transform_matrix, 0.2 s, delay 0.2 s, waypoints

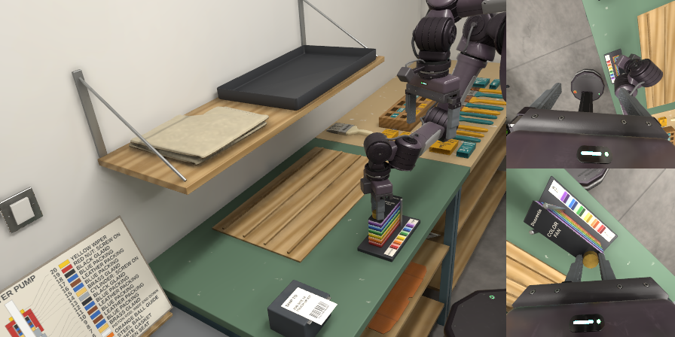R 528 -167 125, 0 0 -100, 36 93 0, 29. L 512 -5 445, 0 0 -100, 0 -100 0, 110. Base. Camera 1275 714 909, -35 -81 -47, -88 45 -13
right matrix: -0.934 0.357 -0.001 0.528 0.357 0.934 -0.003 -0.167 0.000 -0.003 -1.000 0.125; gripper: 0.029
left matrix: 1.000 -0.001 -0.002 0.512 -0.001 -1.000 0.002 -0.005 -0.002 -0.002 -1.000 0.445; gripper: 0.110
base: 0.000 0.000 0.000

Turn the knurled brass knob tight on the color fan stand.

right matrix: -0.937 0.350 -0.001 0.528 0.350 0.937 -0.001 -0.167 0.001 -0.001 -1.000 0.126; gripper: 0.042
left matrix: 1.000 -0.001 -0.002 0.512 -0.001 -1.000 0.001 -0.004 -0.002 -0.001 -1.000 0.445
